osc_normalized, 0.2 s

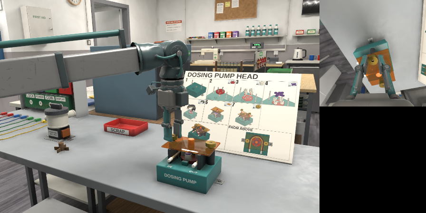R 487 626 998, 0 0 -100, 23 97 0, 27. Base. Camera 838 27 1241, -54 81 -23, 84 54 -3

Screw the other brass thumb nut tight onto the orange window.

[0.000, 0.000, 0.000, 0.000, 0.000, -0.669, 0.57, 0.000, 0.000, 0.000]
